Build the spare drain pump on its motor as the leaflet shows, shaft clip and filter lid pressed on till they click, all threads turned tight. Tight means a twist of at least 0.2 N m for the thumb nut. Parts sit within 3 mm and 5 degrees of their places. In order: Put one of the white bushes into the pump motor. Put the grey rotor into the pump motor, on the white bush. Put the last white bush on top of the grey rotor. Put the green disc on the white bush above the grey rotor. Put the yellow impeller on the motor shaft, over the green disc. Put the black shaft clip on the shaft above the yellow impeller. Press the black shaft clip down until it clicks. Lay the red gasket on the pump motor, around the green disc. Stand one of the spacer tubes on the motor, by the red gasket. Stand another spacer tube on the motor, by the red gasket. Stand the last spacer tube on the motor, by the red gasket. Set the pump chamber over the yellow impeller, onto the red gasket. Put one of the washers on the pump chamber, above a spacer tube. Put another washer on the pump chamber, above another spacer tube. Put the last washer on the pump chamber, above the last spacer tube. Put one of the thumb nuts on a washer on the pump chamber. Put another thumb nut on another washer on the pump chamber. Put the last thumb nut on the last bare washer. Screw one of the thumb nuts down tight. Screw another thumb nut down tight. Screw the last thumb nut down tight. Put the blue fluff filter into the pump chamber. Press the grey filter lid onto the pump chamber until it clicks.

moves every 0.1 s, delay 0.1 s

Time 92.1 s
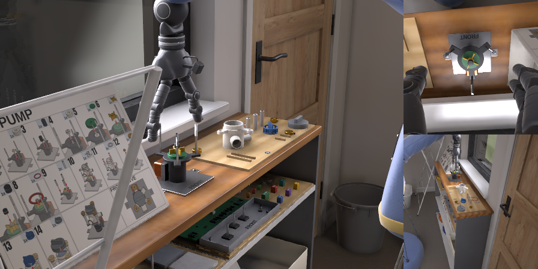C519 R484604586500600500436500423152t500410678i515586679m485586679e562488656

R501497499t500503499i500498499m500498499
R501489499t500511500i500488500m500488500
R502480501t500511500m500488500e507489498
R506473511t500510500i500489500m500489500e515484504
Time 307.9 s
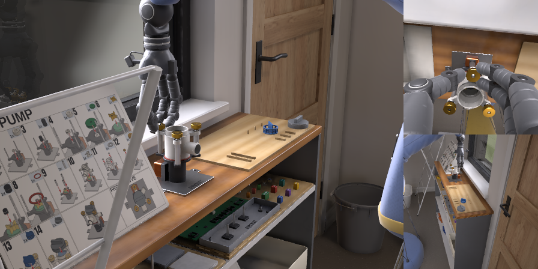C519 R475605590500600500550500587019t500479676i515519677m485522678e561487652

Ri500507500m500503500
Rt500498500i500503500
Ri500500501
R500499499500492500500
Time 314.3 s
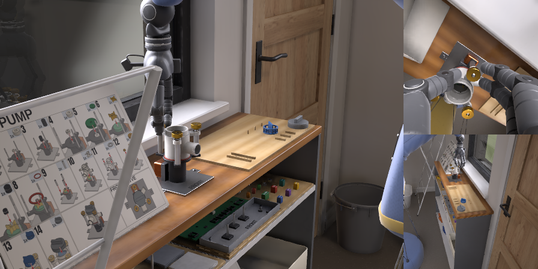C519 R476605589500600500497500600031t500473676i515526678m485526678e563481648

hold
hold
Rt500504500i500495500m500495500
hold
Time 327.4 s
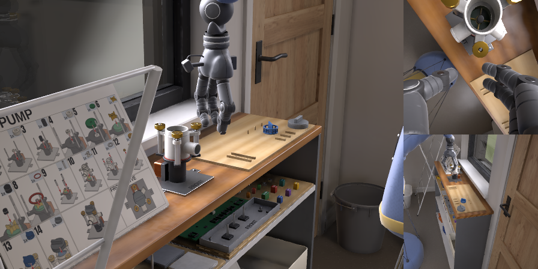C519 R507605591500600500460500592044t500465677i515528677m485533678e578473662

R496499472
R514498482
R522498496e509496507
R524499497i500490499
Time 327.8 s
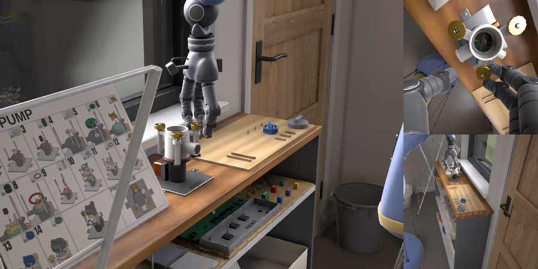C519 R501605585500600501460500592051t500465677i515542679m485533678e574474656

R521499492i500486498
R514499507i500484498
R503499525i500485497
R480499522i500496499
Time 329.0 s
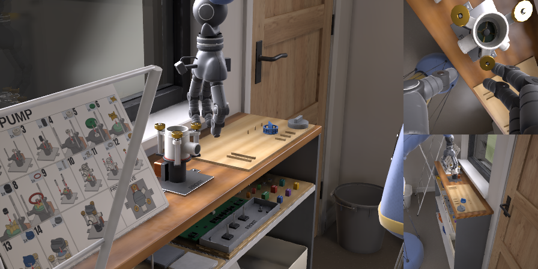C519 R507605585500600500460500592052t500465677i515545679m485533678e576473657

R502499525i500485498e513501519
R481500522i500497500e500505507
R464500503i500503500
R473500482i500505501
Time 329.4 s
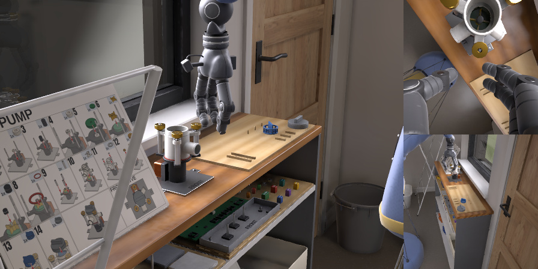C519 R507605591500600500460500592044t500465677i515528677m485533678e579473662

R496499472
R514498482
R522498496
R524500497i500490498
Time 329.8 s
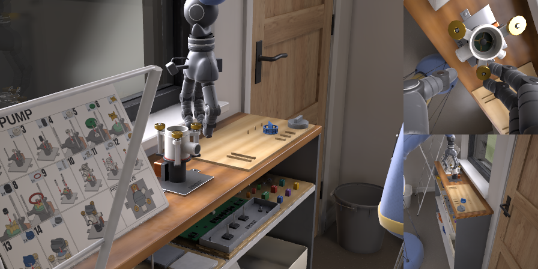C519 R501605585500600501460499592051t500465677i515542680m485533678e574474656

R521499493i500485497
R513499507i500483497
R503499524i500485497
R481500521i500497500e501504506
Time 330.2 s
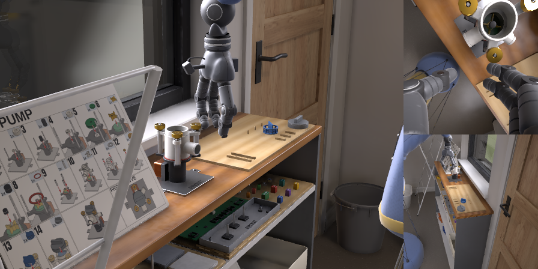C519 R510605586500600501460499592046t500465677i515533677m485533678e577473660

R463500506i500503501e485506487
R470499496i500505501
R489499495i500504501
hold
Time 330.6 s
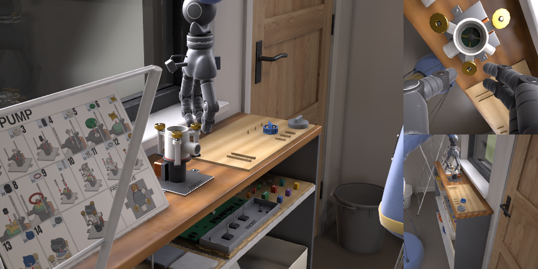C519 R499605591501600500460501592045t500465677i515531678m485533678e575475658

hold
hold
hold
R499500498
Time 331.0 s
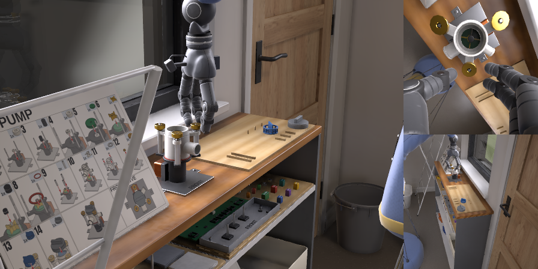C519 R499605591500600500460500592046t500465677i515533678m485533678e575474658

R499500498
hold
hold
R504499485
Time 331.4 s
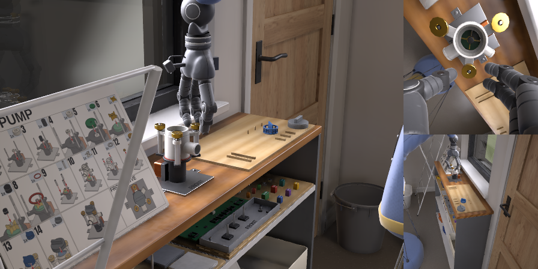C519 R499605591500600500460500592046t500465677i515533678m485533678e575475658

R508499475
R514499482
R520498495
R523499496i500491499
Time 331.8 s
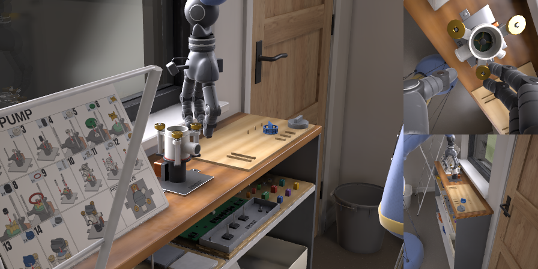C519 R501605585500600501460499592050t500465677i515542679m485533678e574474656

R521500493i500485498
R514499507i500482497
R503499524i500483497
R481499521i500495499e500503506
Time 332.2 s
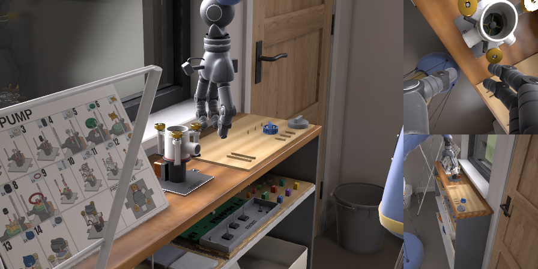C519 R510605586500600501460499592047t500465677i515534678m485533678e577473660

R463500504i500503501e484505487
R473500483i500505501
R496500473
R514498482
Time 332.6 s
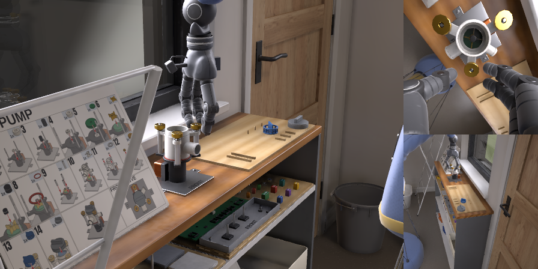C519 R499605589501600500460501592045t500465677i515531678m485533678e574475657

R522497496i500499500
R525499497i500491499
R521499493i500485498
R513499507i500483497
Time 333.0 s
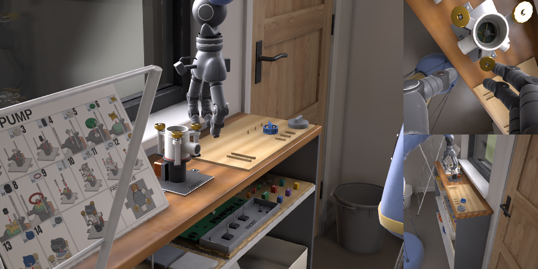C519 R506605585500600500460500592052t500465677i515545680m485533678e575473658

R503499524i500484497
R481500521i500494499
R464500504i500502501
R473500483i500505501e481503478
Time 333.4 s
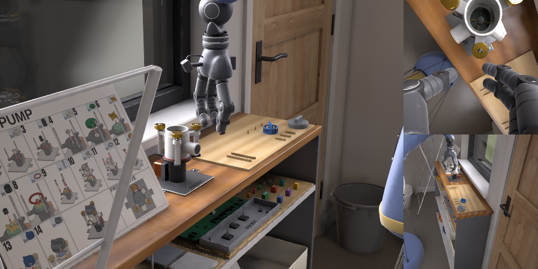C519 R506605591500600500460500592044t500465677i515528677m485533678e578474662

R496499472
R514497482
R522498496
R524500497i500490499
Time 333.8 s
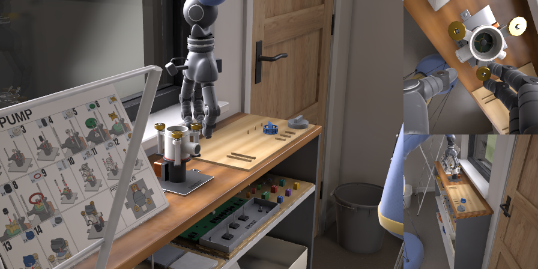C519 R501605584500600501460499592051t500465677i515542679m485534678e573474656

R521499493i500485498
R514499507i500483498
R504499524i500483497
R481499521i500494499
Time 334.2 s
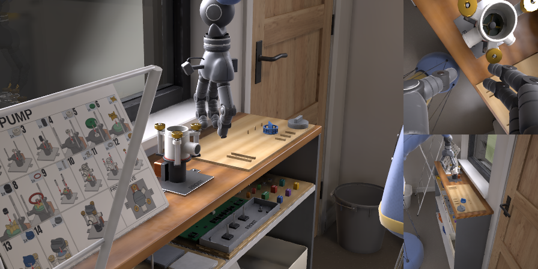C519 R509605586500600501460499592047t500465677i515535678m485534678e577473660

R463500504i500502501
R473501483i500505501
R496499472e489499483
R515497482
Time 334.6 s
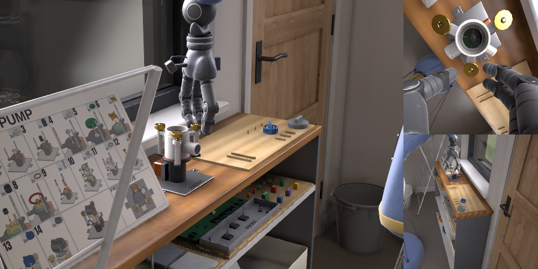C519 R499605589501600500460501592045t500465677i515531678m485534678e573476658

R522497496i500499500
R524499497i500491499
R522500493i500485498
R514500507i500483497
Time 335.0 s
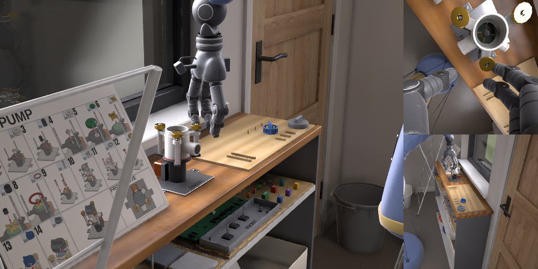C519 R506605585500600500460500592052t500465677i515545680m485534678e575474658

R503499524i500484497
R481499521i500495499
R463500506i500502501
R470501496i500505501
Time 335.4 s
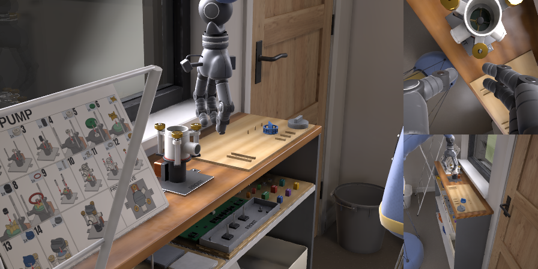C519 R506604591500600500460500592044t500465677i515528677m485534678e578474662

hold
hold
hold
hold
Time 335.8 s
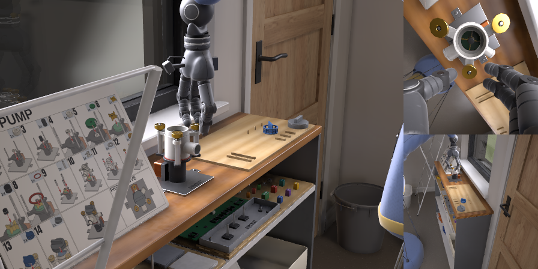C519 R499605590501600500460500592046t500465677i515533678m485534678e574476659

R499499499
hold
hold
R500498499
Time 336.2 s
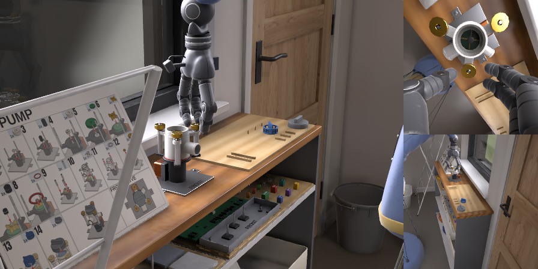C519 R499605591500600500460500592046t500465677i515533678m485534678e574476659

hold
hold
hold
R504500485e496499493
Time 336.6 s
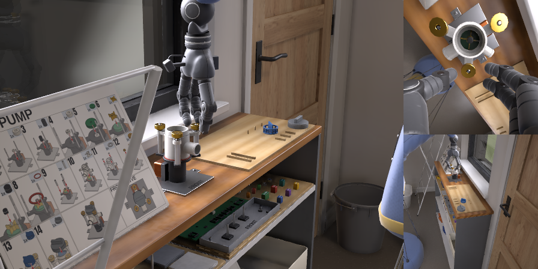C519 R498605591500600500460500592046t500465677i515533678m485534678e574476659

R509499474
R515499482
R519499496
R523500496i500491499
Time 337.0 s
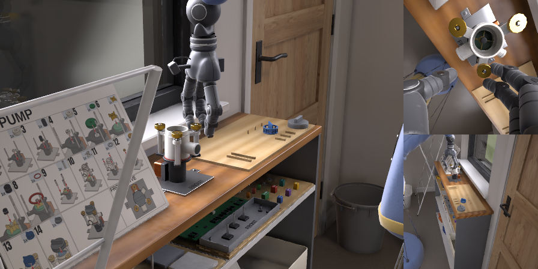C519 R502605585500600501460499592051t500465677i515543679m485534678e574474656

R522500492i500486498
R514499507i500483498
R503499525i500483498
R480499522i500495499
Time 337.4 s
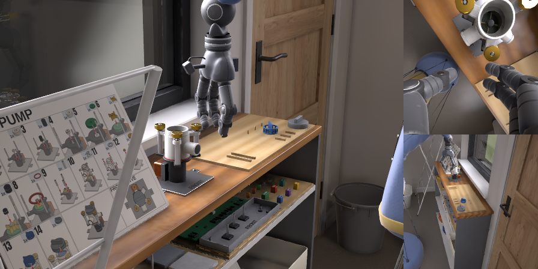C519 R510605587500600501460499592045t500465677i515532678m485534678e577473660

R463500504i500502500
R473500483i500505501e480503479
R496499473e489498483
R514498482
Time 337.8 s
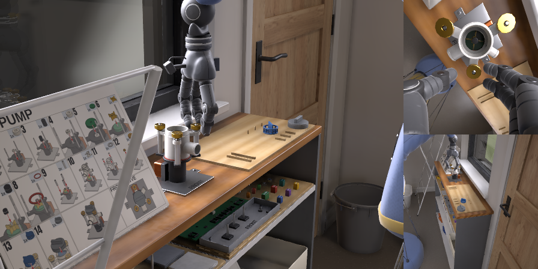C519 R499605587501600500460501592045t500465677i515532678m485534678e573475658

R522498496
R524500497
R521500493i500486498
R514499507i500484497
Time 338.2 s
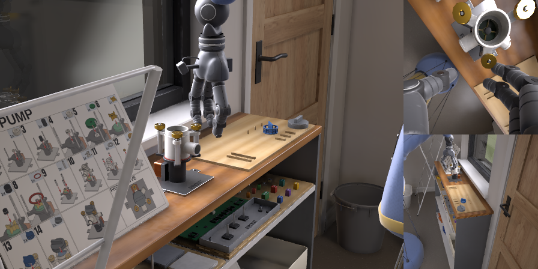C519 R507605585500600500460500592052t500465677i515544680m485534678e575474658

R503499524i500484497
R481500521i500495499
R464500503i500502501
R473500483i500505501
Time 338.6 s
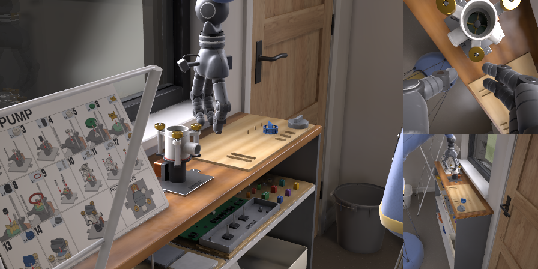C519 R504605591500600500460500592044t500465677i515529677m485534678e578474662

R496499473
R514498483
R521498496
R524499496i500491499e508497507
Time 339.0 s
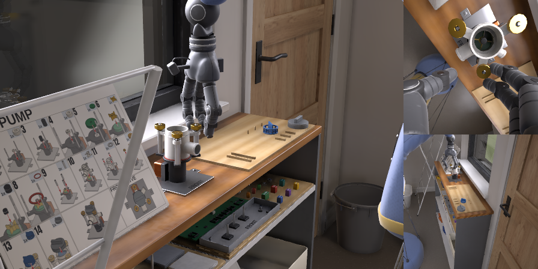C519 R502605585500600501460499592051t500465677i515543679m485534678e573475657

R521499492i500487498
R514499507i500484498
R503499525i500484497
R481499522i500494499
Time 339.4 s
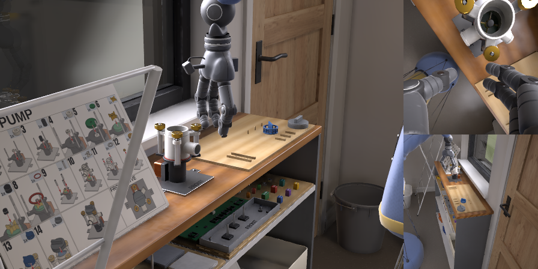C519 R509605588500600501460499592046t500465677i515532678m485534678e577474660

R464500503i500502501
R473500482i500505501
R496499472
R514498482
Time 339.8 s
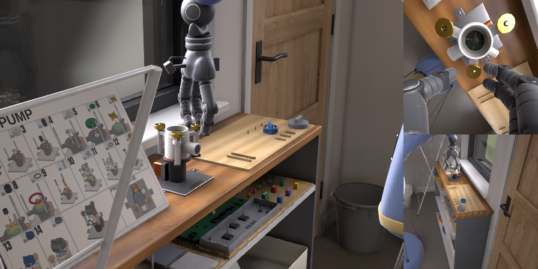C519 R499605587501600500460501592046t500465677i515532678m485534678e573476658

R522498496e508496507
R524499497i500491499e508497508
R521499493i500486498e505499506
R514499507i500484498e509501513
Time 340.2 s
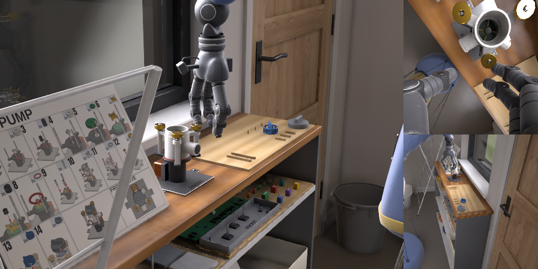C519 R507605585500600500460500592051t500465677i515544679m485534678e575474658

R503499524i500484498e513502519
R481500521i500494499e500505507
R463500505i500502500e484508489
R469500496i500505501e484506486
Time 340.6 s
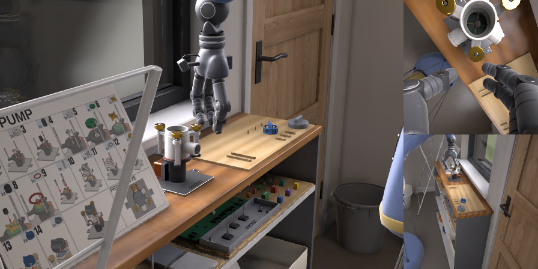C519 R504605591500600500460500592044t500465677i515528677m485534678e578474663

hold
hold
hold
hold
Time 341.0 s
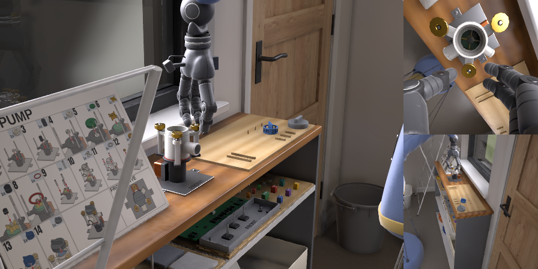C519 R499605591500600500460500592046t500465677i515533678m485534678e574476659

hold
hold
hold
R501499498
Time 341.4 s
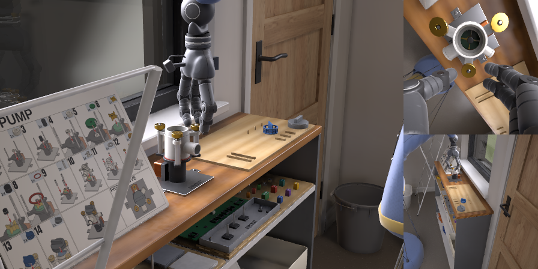C519 R499605591500600500460500592046t500465677i515533678m485534678e574476659

hold
hold
hold
R503499485
R508499474
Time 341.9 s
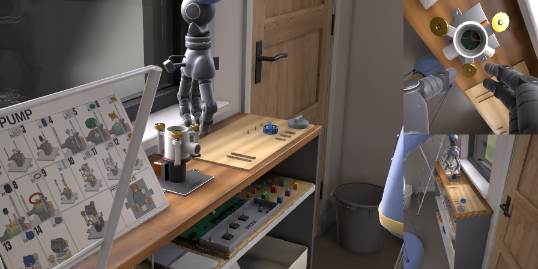C519 R499605591500600500460500592046t500465677i515533678m485534678e574476659

R515499482
R520499496
R523500496i500490498
R521500492i500486498
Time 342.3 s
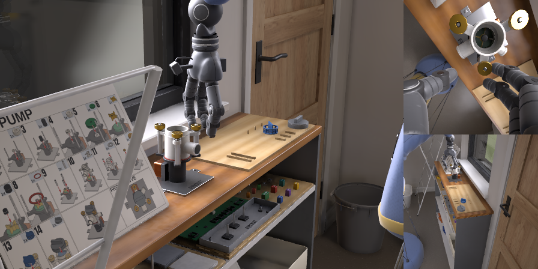C519 R504605585500600501460499592052t500465677i515545680m485534678e574475658

R514499507i500483497
R503499525i500483497
R480500522i500495499e501503506
R463500503i500502501
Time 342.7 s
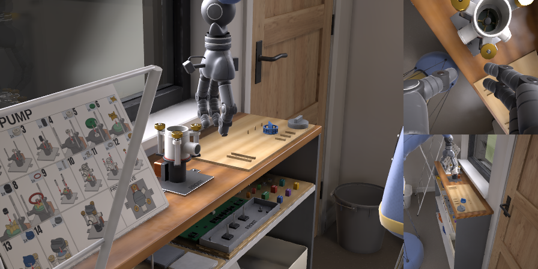C519 R509605589500600501460499592044t500465677i515530677m485534678e578475663

R473500482i500505501
R496499473i500504501
R514497483
R522498497
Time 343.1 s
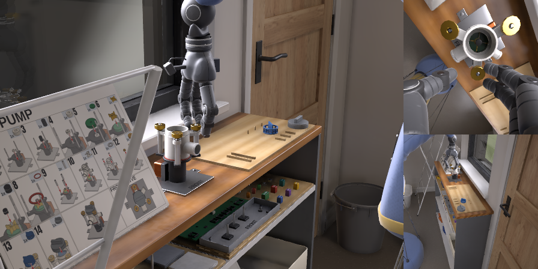C519 R500605585501600500460500592047t500465677i515535678m485534678e572476656

R524499496i500491499
R521499492i500486498
R513499507i500484498
R503500525i500484497
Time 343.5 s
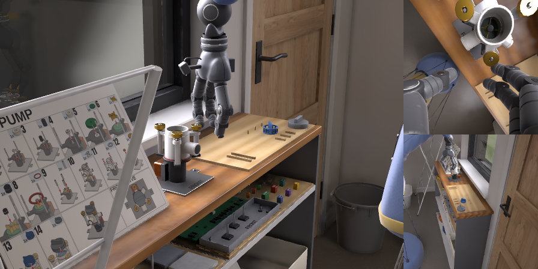C519 R508605584500600500460500592051t500465677i515542679m485534678e576474659

R481500521i500495499
R464499503i500502500
R473500482i500505501e481503478
R495499473e488499483
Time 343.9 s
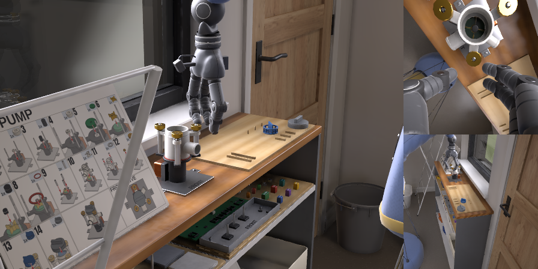C519 R502605591500600500460501592044t500465677i515529677m485534678e575476661

R514498482e500498497
R522498496e508498509
R524499497i500491499
R521499493i500485498
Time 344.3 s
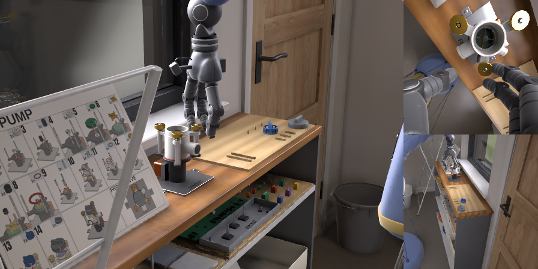C519 R504605585500600501460499592052t500465677i515545679m485534678e574475658

R514499507i500483498
R503499524i500483497
R481499521i500495499
R464500503i500503500
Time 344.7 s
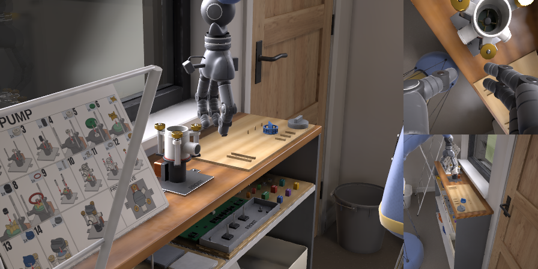C519 R509605589500600500460500592044t500465677i515530677m485534678e578474663

R473500483i500505501
R495499473i500504501
R514498482
R522498496e508496507
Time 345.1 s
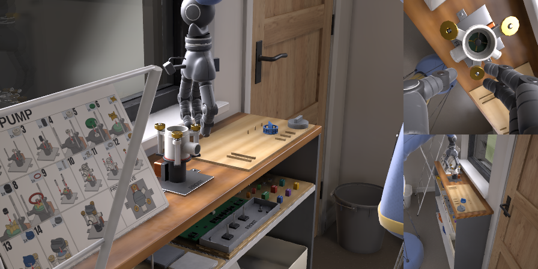C519 R500605586501600500460500592047t500465677i515534678m485534678e572476657

R524500496i500491499
R522500493i500485498
R514499507i500482497
R504499524i500481497
